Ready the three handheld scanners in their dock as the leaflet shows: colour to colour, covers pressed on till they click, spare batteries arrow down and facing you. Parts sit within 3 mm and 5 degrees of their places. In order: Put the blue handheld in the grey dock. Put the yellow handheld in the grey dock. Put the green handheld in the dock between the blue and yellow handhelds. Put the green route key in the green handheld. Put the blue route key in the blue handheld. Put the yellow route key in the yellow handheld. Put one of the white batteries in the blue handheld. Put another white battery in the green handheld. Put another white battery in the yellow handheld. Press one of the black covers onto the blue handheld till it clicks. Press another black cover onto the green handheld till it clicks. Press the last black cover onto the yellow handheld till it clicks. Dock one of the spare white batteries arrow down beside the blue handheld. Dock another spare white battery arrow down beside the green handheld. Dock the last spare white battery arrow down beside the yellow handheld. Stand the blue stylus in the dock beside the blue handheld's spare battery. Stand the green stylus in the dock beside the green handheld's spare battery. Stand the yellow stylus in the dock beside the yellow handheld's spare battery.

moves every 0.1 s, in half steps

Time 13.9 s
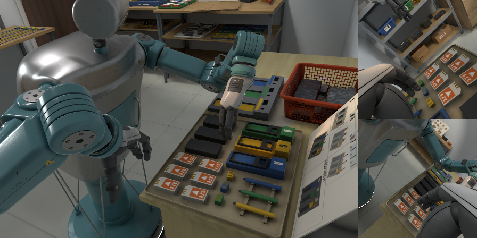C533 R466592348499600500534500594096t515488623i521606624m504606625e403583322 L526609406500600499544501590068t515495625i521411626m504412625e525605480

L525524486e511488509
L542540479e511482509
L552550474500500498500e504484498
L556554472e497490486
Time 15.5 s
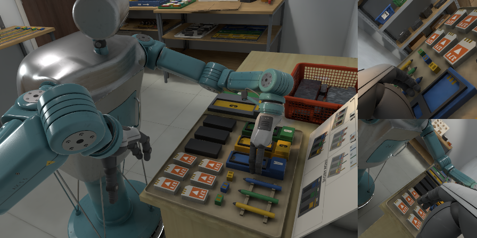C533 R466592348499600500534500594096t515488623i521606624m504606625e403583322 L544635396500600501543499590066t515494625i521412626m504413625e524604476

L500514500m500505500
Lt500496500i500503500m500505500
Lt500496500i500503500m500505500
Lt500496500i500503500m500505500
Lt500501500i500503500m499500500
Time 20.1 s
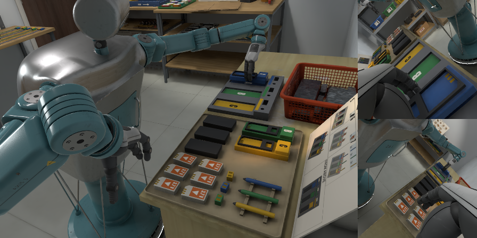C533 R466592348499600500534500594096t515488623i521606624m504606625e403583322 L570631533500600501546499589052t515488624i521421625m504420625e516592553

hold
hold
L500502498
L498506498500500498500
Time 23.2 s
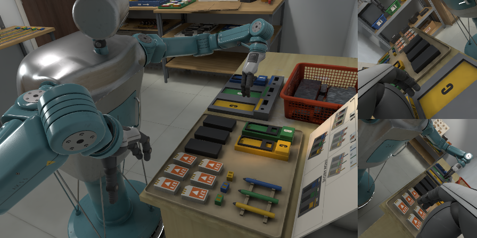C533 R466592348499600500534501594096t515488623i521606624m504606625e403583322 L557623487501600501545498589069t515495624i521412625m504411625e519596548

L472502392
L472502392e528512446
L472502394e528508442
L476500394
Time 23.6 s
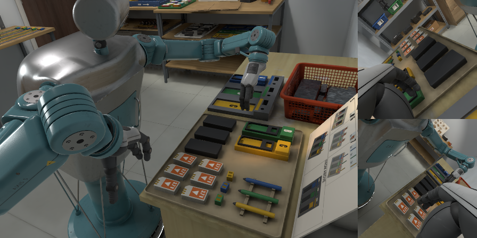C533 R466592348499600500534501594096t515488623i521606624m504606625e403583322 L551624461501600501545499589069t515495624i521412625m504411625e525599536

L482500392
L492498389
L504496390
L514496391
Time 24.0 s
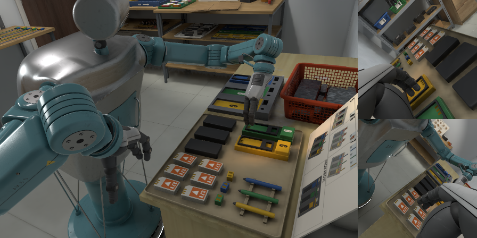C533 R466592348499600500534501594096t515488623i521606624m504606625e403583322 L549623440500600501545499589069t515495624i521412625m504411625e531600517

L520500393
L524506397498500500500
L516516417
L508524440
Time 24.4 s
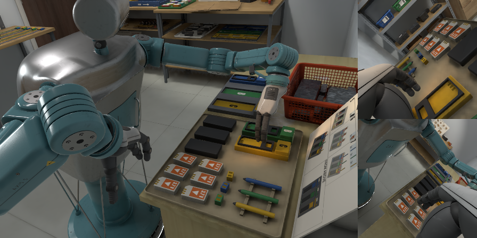C533 R466592348499600500534501594096t515488623i521606624m504606625e403583322 L553625417500600501546500589069t515495624i521412625m504411625e532597495

L504518468
hold
L500500500
hold
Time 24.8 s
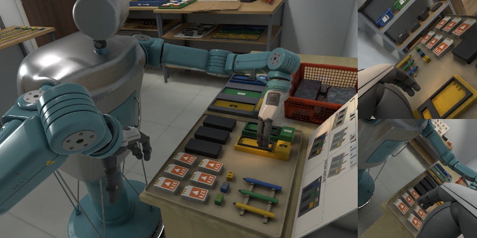C533 R466592348499600500534500594096t515488623i521606624m504606625e403583322 L554627415500600500545500589069t515495624i521412625m504411625e531597492

L500504500
L500518500
L500532502e497510508
L500538502
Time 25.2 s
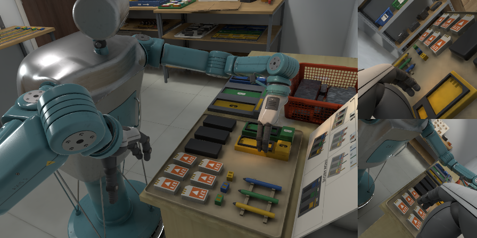C533 R466592348499600500534500594096t515488623i521606624m504606625e403583322 L554630415500600500545500589069t515495624i521412625m504411625e531599492

L500534500t500497500i500504500m500503500
L500524500t500494500i500506500m500505500
L500512500i500506500m500505500
L500504500t500495500i500506500m500505500
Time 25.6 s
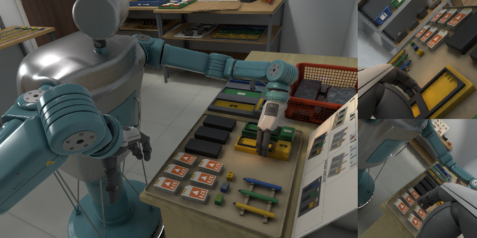C533 R466592348499600500534500594096t515488623i521606624m504606625e403583322 L554636415500600500545500589059t515490624i521417625m504416625e530601493

Lt500495500i500505500m500505500
Li500500501m500505500
Lt501500500i500501500m500500501
Lt501488499i500508499m500503499
Lt502476497i499516498m500507499
Lt502467493i499521496m500511497
Lt502469493
Lt502468493i500523496m500512498
L500496500
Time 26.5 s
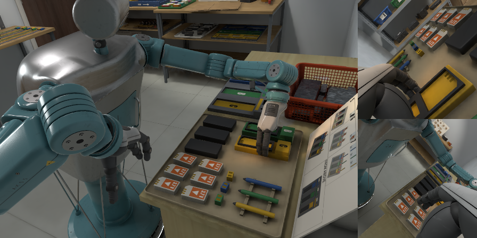C533 R466592348499600500534500594096t515488623i521606624m504606625e403583322 L554636415500600500545500589052t515487624i521420625m504419625e530601493

L500476500
L500454502
L493436518
L483434539
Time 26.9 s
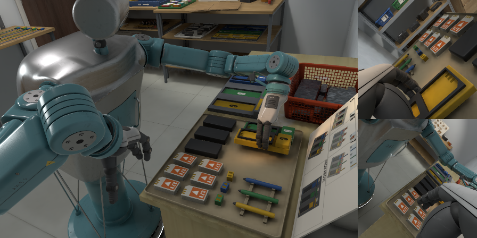C533 R466592348499600500534500594096t515488623i521606624m504606625e403583322 L553628416500600500545500589052t515487624i522421626m504420625e531598494

L473456566
L464484586
L461500595e494518604
L463500598e488510603
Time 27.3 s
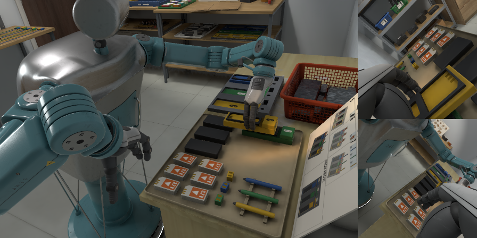C533 R466592348499600500534500594096t515488623i521606624m504606625e403583322 L546622433501600500545500589052t515487624i522421626m504420625e531600512

L469500600
L476500601502502502500
L486500603
L496500604
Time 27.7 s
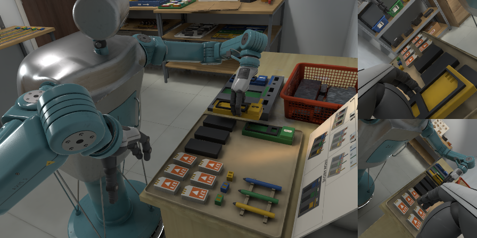C533 R466592348499600500534500594096t515488623i521606624m504606625e403583322 L541622454501600500546499589052t515487624i522421626m504420625e526600533

L506500603
L513502601
L517510600
L515520591
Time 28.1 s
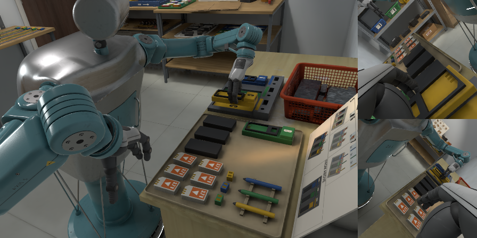C533 R466592348499600500534500594096t515488623i521606624m504606625e403583322 L543623473500600500546500589052t515487624i522421626m504420625e518598549

L510534561
L504542528e482496521
L501530508502502500500e493498508
hold
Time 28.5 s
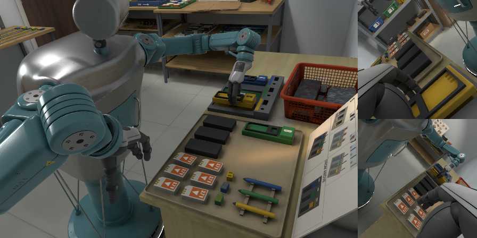C533 R466592348499600500534500594096t515488623i521606624m504606625e403583322 L544630484500600501546500589052t515487624i522421626m504420625e513597555

hold
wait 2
Lt503467492
L500498498
hold
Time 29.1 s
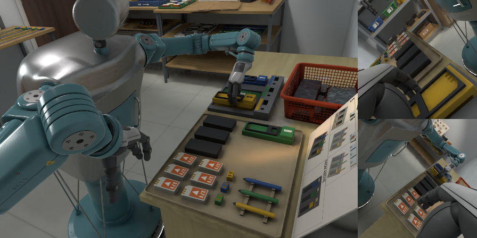C533 R466592348499600500534500594096t515488623i521606624m504606625e403583322 L545630484500600501547499588052t515487624i522421626m504420626e513597555

hold
hold
L498502500498500500500
L498508500498498500500
L498512502
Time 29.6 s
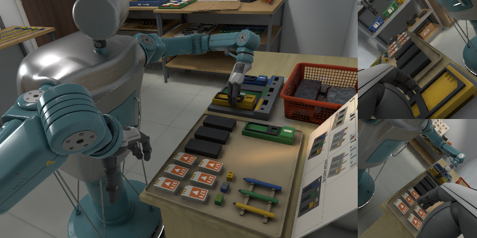C533 R466592348499600500534500594096t515488623i521606624m504606625e403583322 L544631484500600500546500589052t515487624i522420626m504420626e513597556

L498516502
L500516500
L500512500
L500506500
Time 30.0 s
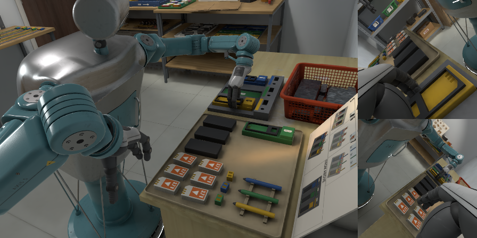C533 R466592348499600500534500594096t515488623i521606624m504606625e403583322 L544635484500600500546500589052t515487624i522420626m504420626e512597556

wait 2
L500502500t502475495i499517497m501509498
Lt501491499i500506499m500503499
Lt500501500i500499500m500499500
L500502500t500501500i500499500
Lt500501500i500498500m500498500
Lt500501500i500498500m500497500
L500498500t500506500i500494500m500494500
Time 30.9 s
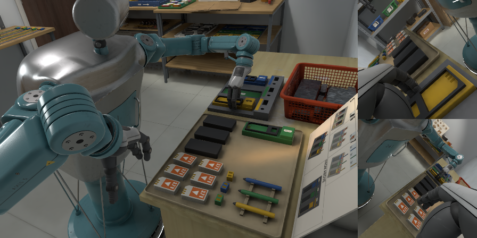C533 R466592348499600500534500594096t515488623i521606624m504606625e403583322 L544635484500600500546500589057t515490624i522418625m504418625e512598556

L500492500t500508500i500490500m500490500
L500472500t500505500i500493500m500493500
L500452494t500501500i500499500m500498500
L500446468m500502500
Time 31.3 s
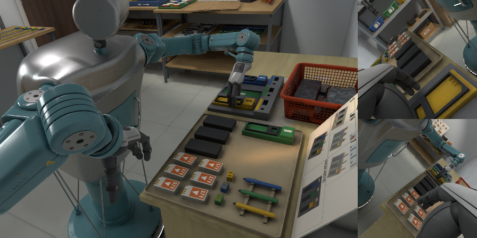C533 R466592348499600500534500594096t515488623i521606624m504606625e403583322 L544629484500600500546500589072t515496624i522410626m504409625e513597555

L502454440
L506474414500502500500
L507494400
L508502394500502500500
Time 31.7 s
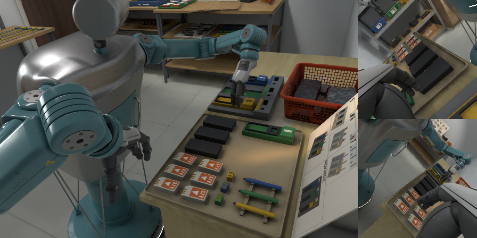C533 R466592348499600500534501594096t515488623i521606624m504606625e403583322 L545623470500600500547500588069t515495624i522411626m504411625e522600541

L512502395e539506411
L525500400e535496408
L541498407
L562500420498502500500
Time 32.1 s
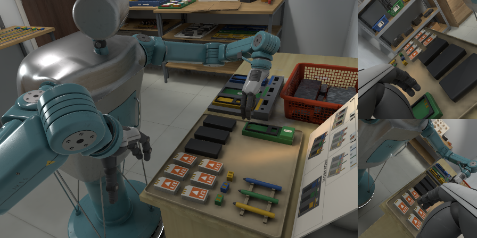C533 R466592348499600500534501594096t515488623i521606624m504606625e403583322 L549623448500600501547500588069t515495624i522411626m504411625e530600521

L573504433
L560516448
L537524461
L518518479
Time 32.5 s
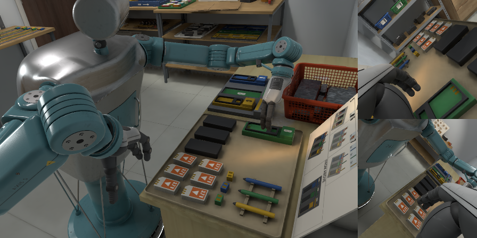C533 R466592348499600500534501594096t515488623i521606624m504606625e403583322 L562626434499600500548500588069t515495624i522411626m504411625e532597503

L507508492
L502502500500500498500
hold
L500502500
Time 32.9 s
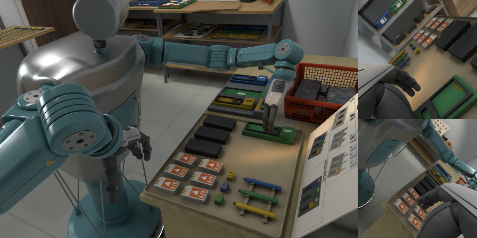C533 R466592348499600500534500594096t515488623i521606624m504606625e403583322 L563627433500600500548500588069t515495624i522411626m504411625e532597502

L502516500
L502532500
L502538500
L500534500t500498500i500502500m500503500
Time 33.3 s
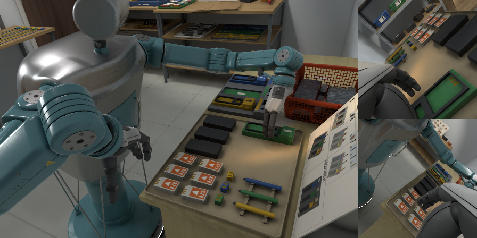C533 R466592348499600500534500594096t515488623i521606624m504606625e403583322 L563633433500600500548500588069t515495624i522412626m504411625e532599502

L500524500t500495500i500504500m500505500
L500512500i500504500m500505500
L500506500t500496500i500504500m500505500
Lt500496500i500505500m500505500
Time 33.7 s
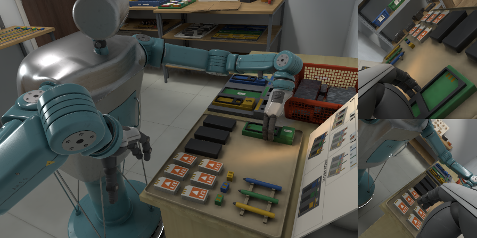C533 R466592348499600500534500594096t515488623i521606624m504606625e403583322 L563636433500600500548500588059t515491624i521416626m504418625e531601503

Lt500496500m500505500
Lt500501500i500505500m500502500
Lt500501500i499500500m500501500
Lt501488499i499507499m500504499
Lt502475496i499514498m500508498
Lt502466493i500520496m500511497
L500494500t502468494
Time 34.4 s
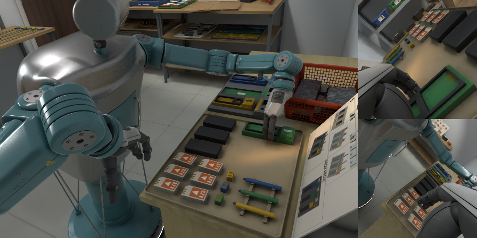C533 R466592348499600500534500594096t515488623i521606624m504606625e403583322 L563636433500600500548500588052t515488624i521420625m504420625e531601503

L500474500t502467493i500522496m500513498
L498450502
L483432513m500513497
L464428525e505480542
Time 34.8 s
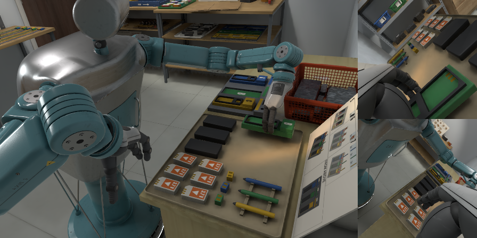C533 R466592348499600500534500594096t515488623i521606624m504606625e403583322 L562627434500600500548500588052t515488625i521421625m504421626e532598504

L441452542e497498572
L424482557e487516589
L426498575
L441500588
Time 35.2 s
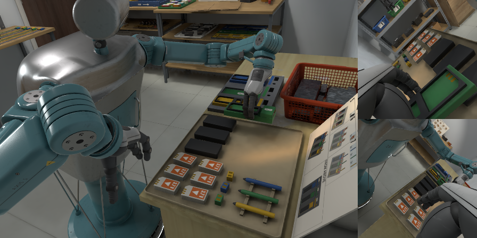C533 R466592348499600500534500594096t515488623i521606624m504606625e403583322 L548621445501600500548499588052t515488625i521421625m504421625e530599522

L467500598
L490500606500498502500
L510500607
L524500606
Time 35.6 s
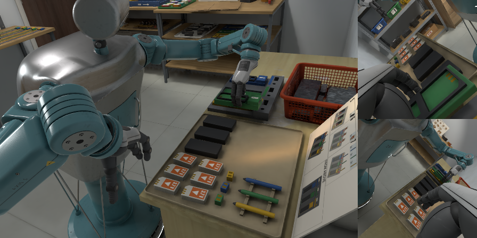C533 R466592348499600500534500594096t515488623i521606624m504606625e403583322 L545621467501600500547500588052t515488625i521421625m504421625e523599541

L532500607
L532500605e468476554
L532500603e470472548
L532502603e473478538
